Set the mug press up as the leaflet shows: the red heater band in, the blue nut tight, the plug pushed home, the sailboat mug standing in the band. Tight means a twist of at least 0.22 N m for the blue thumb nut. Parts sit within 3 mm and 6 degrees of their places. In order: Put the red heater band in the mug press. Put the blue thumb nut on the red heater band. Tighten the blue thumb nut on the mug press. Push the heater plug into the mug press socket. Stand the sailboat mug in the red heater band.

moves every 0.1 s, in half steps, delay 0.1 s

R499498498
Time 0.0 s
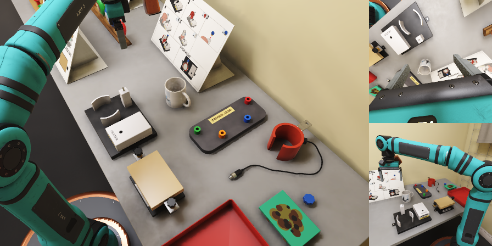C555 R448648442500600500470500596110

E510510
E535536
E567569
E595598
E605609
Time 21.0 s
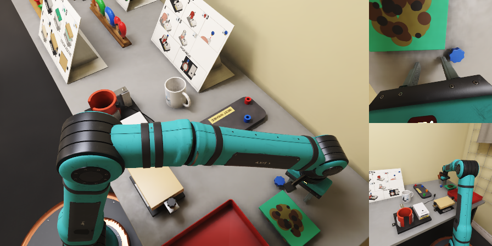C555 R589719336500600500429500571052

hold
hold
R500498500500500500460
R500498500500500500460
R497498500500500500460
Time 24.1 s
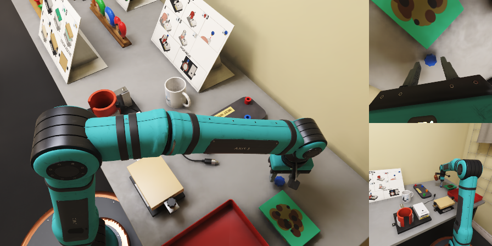C555 R577715345500600500400500501051

R498526500
R498512500
hold
R498498500500500498460
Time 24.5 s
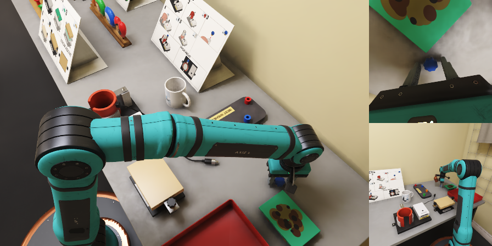C555 R577719345500600501400500501051

R498498500500500498460
R498498500500500500462
hold
hold
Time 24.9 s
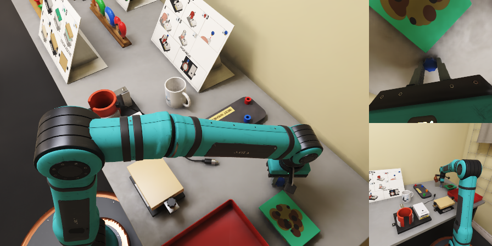C555 R576719345500600501400500501030

hold
R498476500
R494454502500498498500
R480426512500496494500
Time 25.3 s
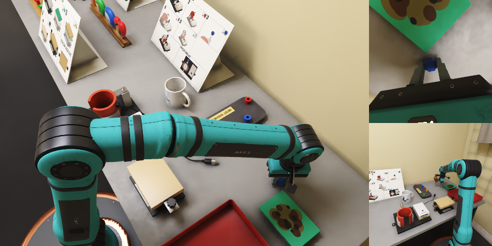C555 R576716345500600501400500501030

R462414524500490490500
R438414542502480484500
R417422555504468478500
R403436564505454472500
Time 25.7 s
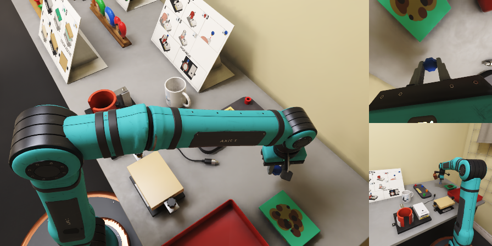C555 R568703351508600502401508491030

R395446569503444468500
R393456572501434468500
R390462575499430471500
R389468574496428475500
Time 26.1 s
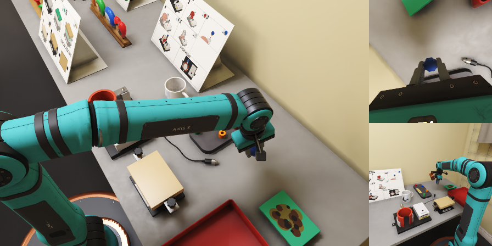C555 R550694363525596508414526456030

R386472575492428480500
R384476575490428486500
R382478573489426491500
R381480575489426494500
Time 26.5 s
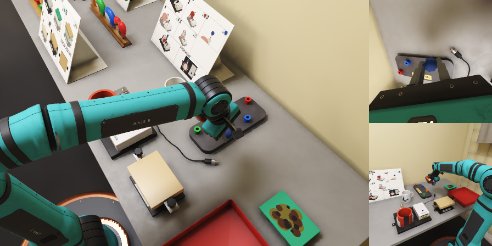C555 R530690376530594515443530424030

R380482573486426495500
R379482575485428495500
R380484574487428495500
R379486575490428495500
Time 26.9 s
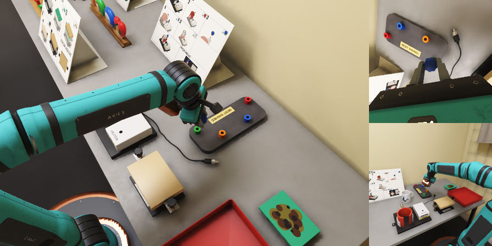C555 R510687389526595519482524405030

R380488574489426494500
R378488574488426495500
R378490572486426498500
R377490571481426503500
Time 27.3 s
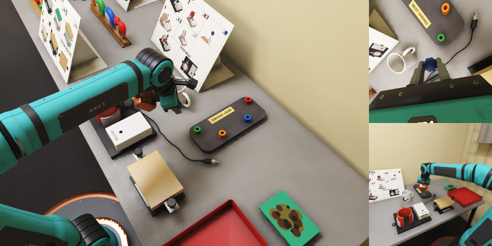C555 R489686401521595522525517405030

R376490571477426509500
R375492571472426511500
R375494569470426512500
R376496568471430512500
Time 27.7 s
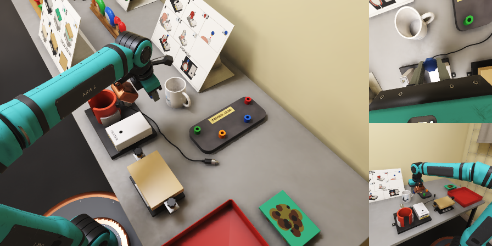C555 R468685413509599514563505422030

R378498566473434511500
R388502561479448510500
R404506554485464507500
R428512541491482504500
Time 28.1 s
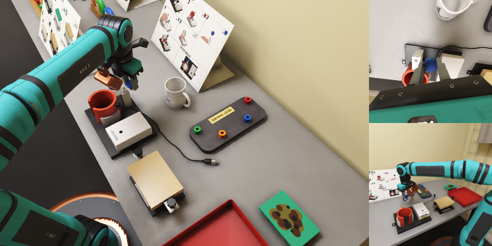C555 R449685424502600502585500447030

R452516528495492503500
R474512515
hold
R496500500
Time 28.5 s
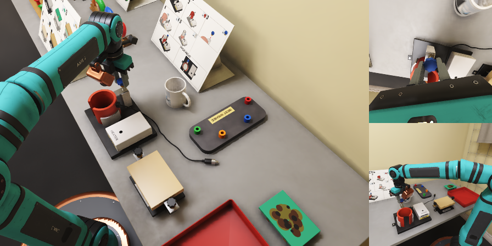C555 R443687428500600500587499450030

hold
hold
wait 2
R500496496
hold
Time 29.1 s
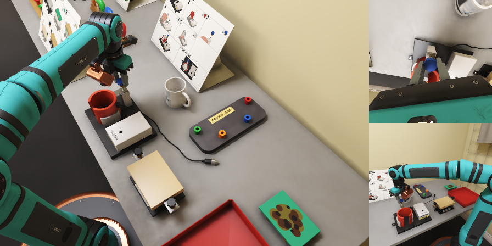C555 R443688428500600500587500450030

hold
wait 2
R498500497
R498506497
R498510497
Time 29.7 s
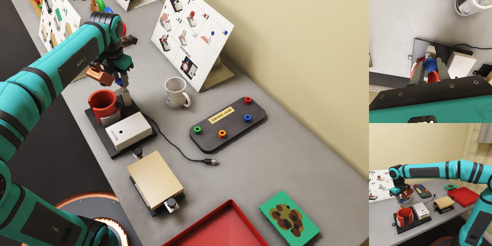C555 R443688428500600500587500450030

R498512497
R499510498
R499510498
R499510498
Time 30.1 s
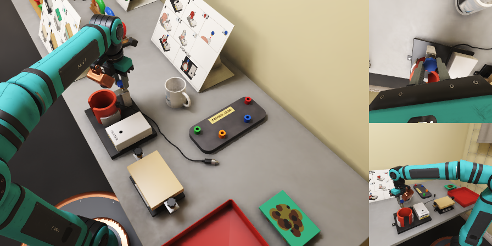C555 R443690427500600499587500450030

R499512498
R499510498
R499506498502500499500
R499498498500500500500
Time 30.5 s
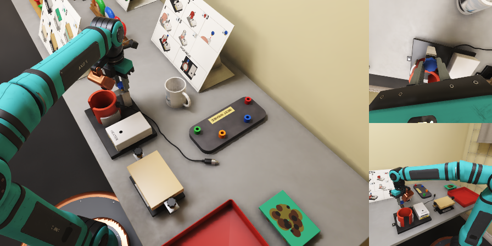C555 R443692427500600500587500450030

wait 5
R501498497502530499500
R501500497502564499500
R501500497502602499500
R500500497502622499500
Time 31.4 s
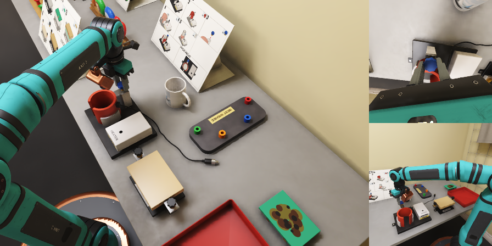C555 R443692427500600500574500433030

R500500497501632499500
R499500497501636498500
R499500497501636498500
R500500498500636498500
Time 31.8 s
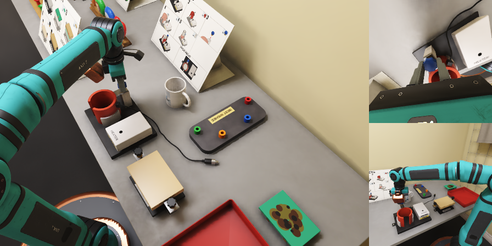C555 R443692428500600500506500400030

R500500498500636500500
R500500498500636500500
R501500497500636500500
R500500497500636500500
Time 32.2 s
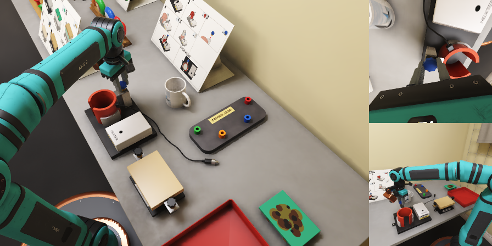C555 R443692428500600500432500426030

R500500497500636500500
R499500497500638500500
R499500497500638500500
R500500498500636500500
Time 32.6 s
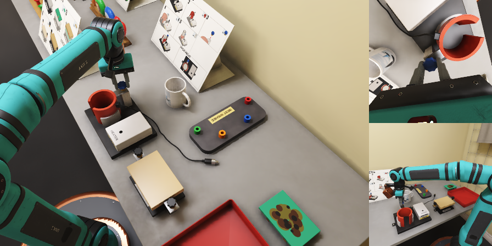C555 R443692428500600500400500498030

R500500496500636500500
R499500496500636500500
R501500497500636500500
R500500497500636500500
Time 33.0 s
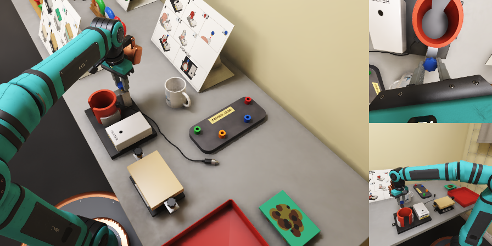C555 R443692428500600500429500571030

R500500497500636500500
R499500497500638500500
R499500498500638500500
R500500498500636500500
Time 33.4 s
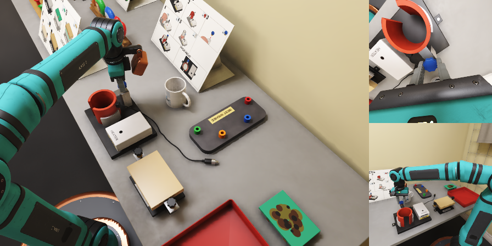C555 R443692428500600500502500600030

R500500498500636500500
R499500498500636500500
R499500498500636500500
R500500497500634500500
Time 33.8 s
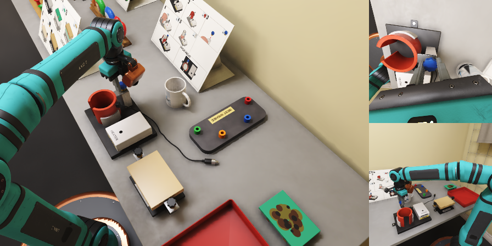C555 R443692427500600500574500567030

R500500497500624500500
R499500497502606501500
R501500498502570501500
hold
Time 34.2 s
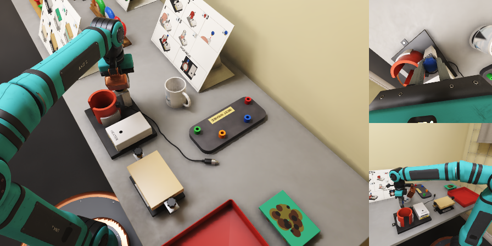C555 R443692427500600500600500504030

R500500498
hold
hold
R500498498500500500500
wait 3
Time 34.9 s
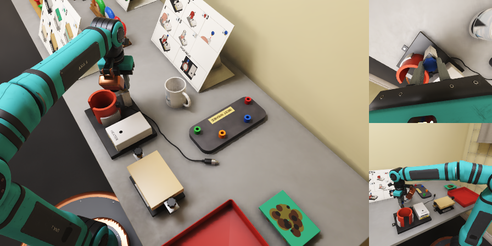C555 R443692427500600500600500495030

R500498498502468500514
R500500498502434500512
R500500498500396500500
R498500498500378500500
R499498498501366498500
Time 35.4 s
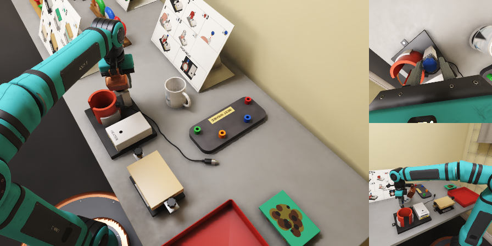C555 R443692427500600500594500534042

R499498497501364498500
R498496496501362498500
R497496497500362500500
R499496498500362500500
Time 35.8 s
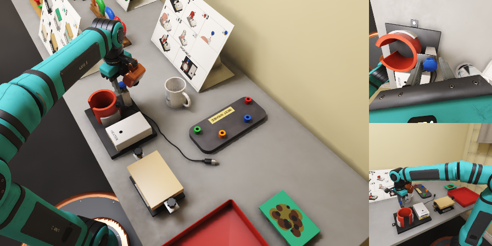C555 R443692427500600500540500592042

R499498498500364500500
R500498498500364500500
R498498498500364500500
R499496497500362500500
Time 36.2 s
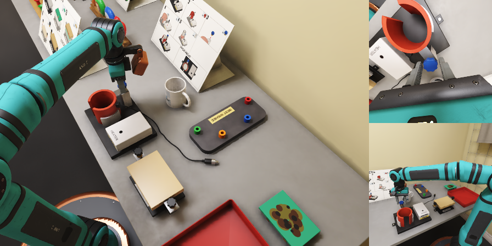C555 R443692427500600500460500592042

R499496497500362500500
R500496497500362500500
R498498497501362502500
R499498498503362501500
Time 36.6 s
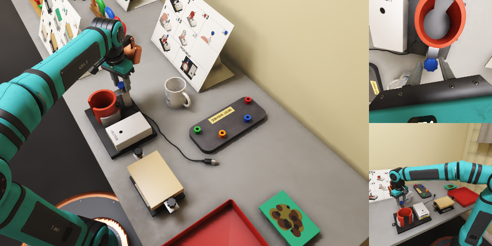C555 R443692427500600499406501533042

R498498499502362500500
R500496498500364500500
R498498498500364500500
R499498497500364500500
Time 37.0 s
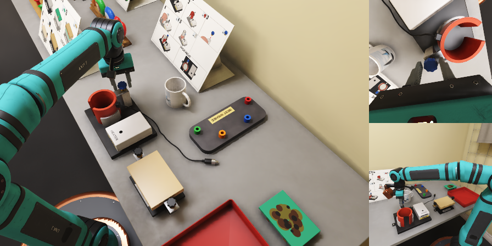C555 R443692427500600500411500454042

R499498497500362500500
R499496499500362500500
R499496498500362500500
R499498498500362500500
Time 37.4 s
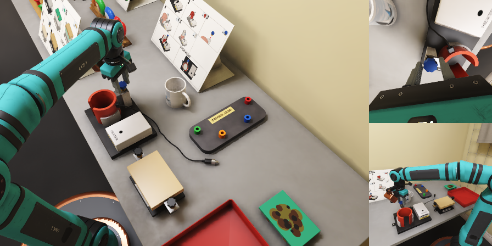C555 R443692428500600500474500404042

R497498496500364500500
R498498498500376500500
R499496498500400500460
R499496497498464499460
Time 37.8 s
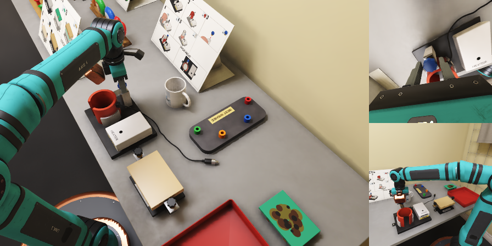C555 R443692427500600501549501413041

R499498497498532499467
R500498497498592499500
R499498497500622500500
R499498497500634500500
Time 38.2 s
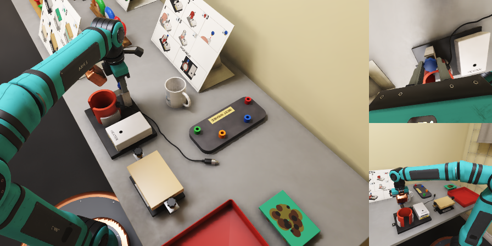C555 R443692428500600500533500406032

R499498498500636500500
R500498498500636500500
R500498498500638500500
R499498498500638500500
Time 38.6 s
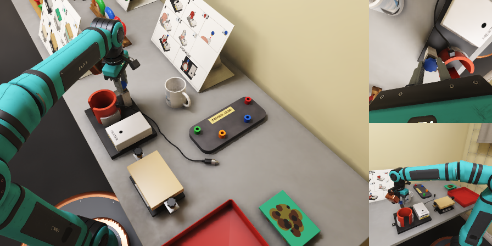C555 R443692428500600500454500411032

R499498498500638500500
R500498497500638500500
R499498497500638500500
R499498497500638500500
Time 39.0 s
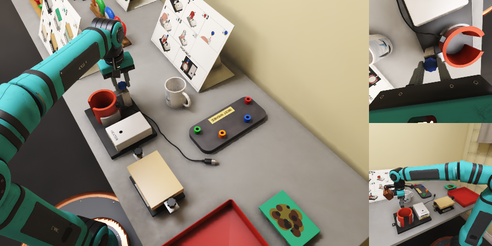C555 R443692427500600500404500473032

R500498498500638500500
R500498498500638500500
R500498498500638500500
R499498498500638500500
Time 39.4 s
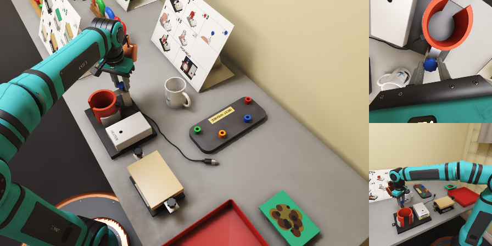C555 R443692427500600500415500552032

R500498497502638499500
R500498497503638500500
R501498498502638501500
R501498498502638501500
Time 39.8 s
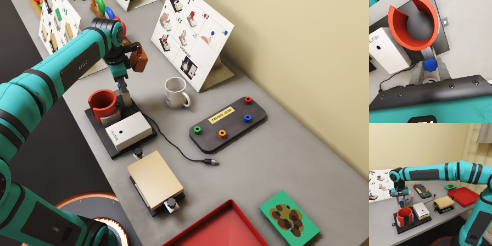C555 R443692428500600500480500598032

R500498498502638500500
R500498498502638500500
R501498497502636499500
R501498497502636499500
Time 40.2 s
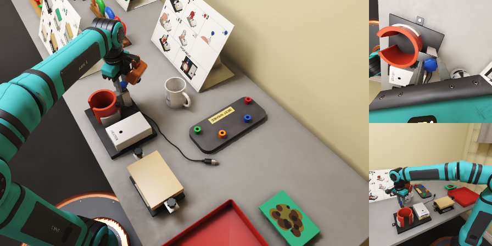C555 R443692428500600500559500581032

R500498497500634500500
R500498497500624500500
R499498497501606498500
R501498496500570498500
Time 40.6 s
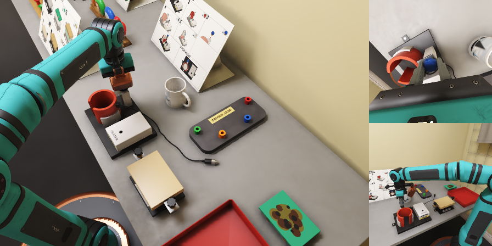C555 R443692428500600500599500517032

hold
hold
hold
hold
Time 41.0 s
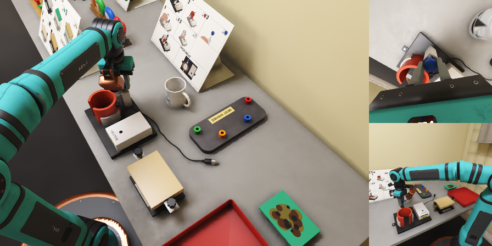C555 R443692428500600500600500494032

R500498498500500500500
hold
hold
hold
R498498498500500500500
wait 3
R500498498500466498514
R500498496500432498510
R500498496500396498500
